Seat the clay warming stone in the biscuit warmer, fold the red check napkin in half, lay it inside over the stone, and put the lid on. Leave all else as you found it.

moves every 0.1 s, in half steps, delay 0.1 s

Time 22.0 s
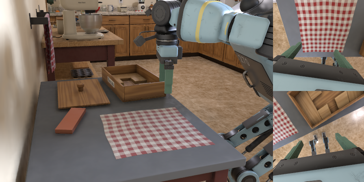C520 R537553538500600501496499600110e554510612 L526566444500600500495500600110e585523395

hold
B504499500
B515496502
B530492504
B543488505
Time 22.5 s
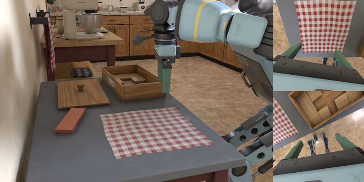C520 R533553538499600501496499600110e551510613 L524566444499600500495500600110e583523395

B552486506
B555486506
B554486506
B548487505
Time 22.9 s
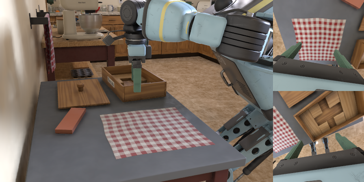C520 R509553541500600501494499600110e528510615 L501566447500600500493500600110e564523399

B538490505
B525493503
B511497501
hold
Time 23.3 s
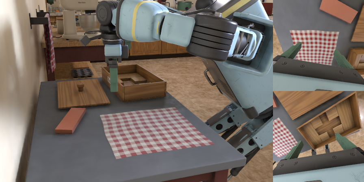C520 R493554543500600501493499600110e509510617 L486567448500600500492500600110e548523401

hold
hold
hold
hold
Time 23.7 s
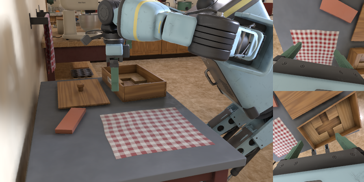C520 R494553543500600501493499600110e509510617 L487566448500600500492500600110e548523401

hold
hold
R494504516500498500496 L496502502500494500500
R489508536500496500487 L490504504500488500497
R480512563500492500500 L482508506500478500500
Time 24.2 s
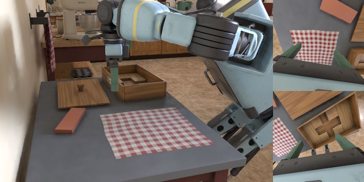C520 R494554544500600501492499600106e509511619 L487567448499600500490500599110e547523402

R472516585500490500490 L476512509500468500497
R468520599500490500500e530524579 L474514509500464500500
R469522603500488500490e536524579 L472514509500464500497
R469520603500488500500e538526573 L472514511500464500500
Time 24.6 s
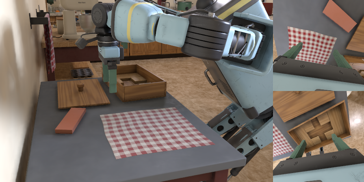C520 R488557561500600500486500599087e513516633 L482569450500600500469500595104e544524404

R469522603500488500490e540528567 L474514511500462500500
R467522601500488500500e542528563 L472514509500462500500
R467520601500488500490e539524553 L472512509500464500495
R467520601500488500500e541520549 L472514509500464500500
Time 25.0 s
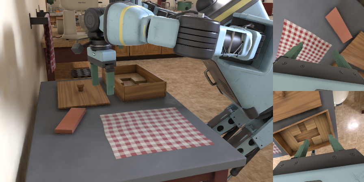C520 R481562584500600500476500597067e522522648 L476572452500600500443500582101e539524408

R469522601500488502491e539520543 L474514509500464500500
R468520599500488502500e535516535 L474512509500464500500
R470518593500490500496 L472514511500462500495
R476514573502492500500 L472514509500462500500
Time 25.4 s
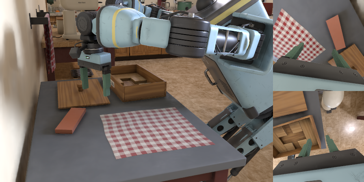C520 R474566606500600499468501595048e530526658 L470575454500600500423500564096e535525412

R485510544 L472512509498464502500
R493504520 L472514509498464502500
R498500506500498500500 L472514509500464500495
L470514511500464500500
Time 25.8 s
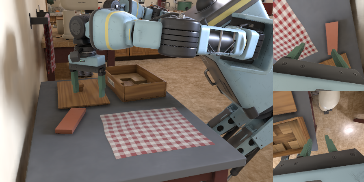C520 R471569618500600500464500593044e533528660 L464578456500600499408500539091e530526417

L466518513500464500500
L452532517500468500500
L438544520500474500500
L446538517500484502500
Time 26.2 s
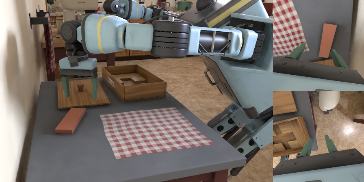C520 R471569618500600500463500593044e533528660 L456582459501600500401501513086e525528424

L464526513500494502497
L484514506
L494506502
hold
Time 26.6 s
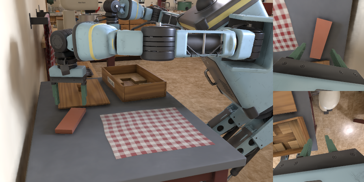C520 R471569618500600500463500593044e533528660 L448589462500600500400500506083e519532433

hold
hold
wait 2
L500514500500500500494
L502530500500502500489
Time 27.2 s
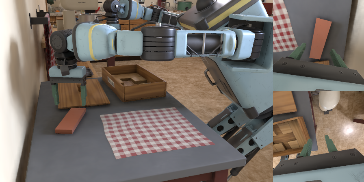C520 R471569618500600500463500593044e533528660 L447589462500600500400500506083e519532433

L504552500e500516498
L502566500500502500500
L500558500
L500538500
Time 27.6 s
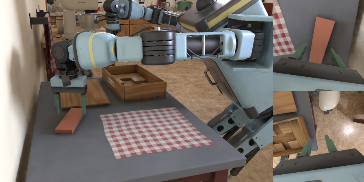C520 R471569618500600500463500593044e533528660 L448599462500600500400500508072e519536433

L500516502
L502506502
hold
L500500498500500500470
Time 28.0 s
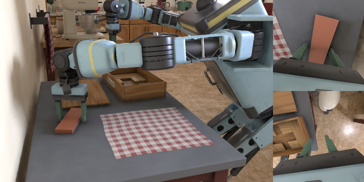C520 R471569618500600500463500593044e533528660 L448604462500600500400500508072e519539434

hold
hold
hold
hold
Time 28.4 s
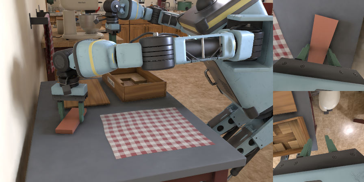C520 R471569618500600500463500593044e533528660 L448604462500600500400500508056e519539434

hold
L502484504
L504464506
L504430510
L508408516
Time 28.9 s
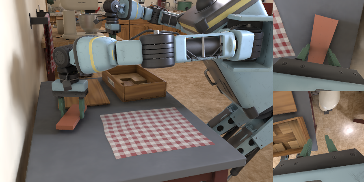C520 R471569618501600500463500593044e533528660 L448599462500600500400500508056e519537433

L521404535500496500500
L533420553500492500500
L548450571500490500500
L556476583500486500500
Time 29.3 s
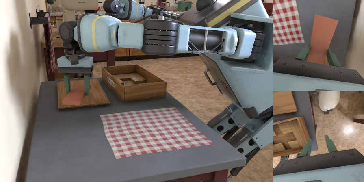C520 R471569618500600500463500593044e533528660 L454581471499600500400499504056e520528432

L560492588500486498500
Re500502500 L562496590502486498500e494486516
L562498588502486500500e491486520
L562498588500484500500e491486528
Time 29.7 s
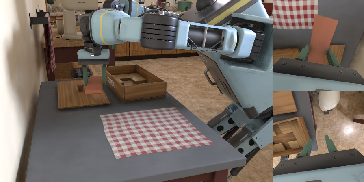C520 R471569618500600500463500593044e533528660 L467579491500600500400500493056e520524434

L560498588500484500500
L560498588500486500500
L560498588500486498500
L562498588500484498500
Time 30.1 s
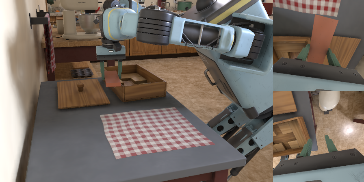C520 R471569618500600500463500593044e533528660 L480579510500600500402500482056e517522441

L562498588500484500500
L560498588502486500500
L558500589502486500500e490488570
L554504591500486500500e492490578
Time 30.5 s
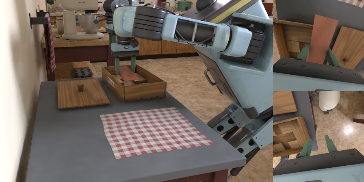C520 R471569618500600500463500593044e533528660 L494580530500600500404500470056e514520454

L536518591500490500500e492506584
L516536592500494500500e494520588
L498550588e496528590
Re500498500 L486554578
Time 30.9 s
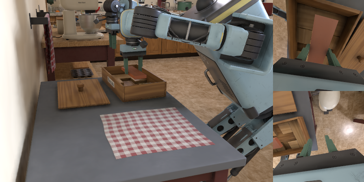C520 R471569618500600500463500593044e533528660 L500585550500600499407500464056e512521472

L487546548
L493532520
L496520504
L496508500
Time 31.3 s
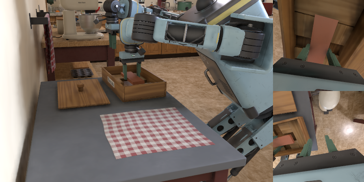C520 R471569618500600500463500593044e533528660 L498595559500600499407500464056e513527484

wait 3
L500498500
hold
L500500502504500502500
L498504502506498502500
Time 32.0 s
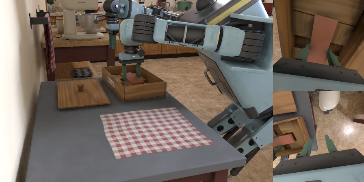C520 R471569618500600500463500593044e533528660 L498596559500600500407500464056e513528485

L498506500506498502500
L498506502506500502500
L498508502
L500508500
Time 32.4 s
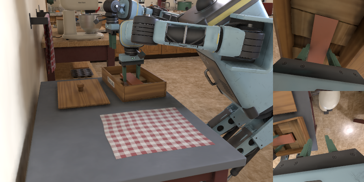C520 R471569618500600500463500593044e533528660 L497597559498600504407500463056e512529482

L502506496
L502506494
L502508496496500498500
L502512500490500496500
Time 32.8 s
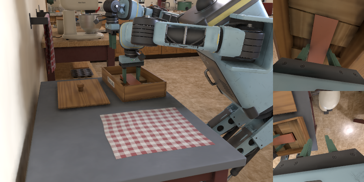C520 R471569618500600500463500593044e533528660 L497599559498600505407500463056e512530482

L500518500
L500520500
L500512500
hold
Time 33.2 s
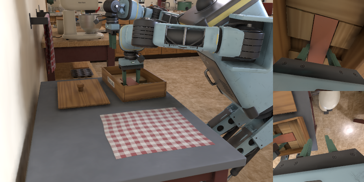C520 R471569618500600500463500593044e533528660 L497603559500600500407500463056e512532485

hold
L500504500500500500514
hold
hold
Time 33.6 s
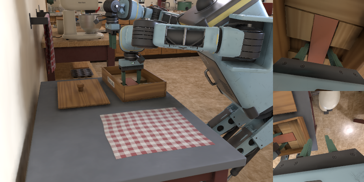C520 R471569618500600500463500593044e533528660 L497603559500600500407500463069e512533485

hold
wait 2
L500488500
L500472500
L500448500
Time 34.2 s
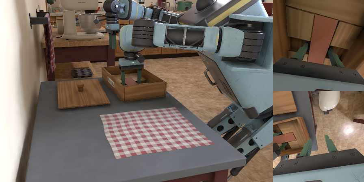C520 R471569618500600500463500593044e533528660 L497602559500600500407500463070e512532485

L500430500
L500420500
L500422500
L500442500
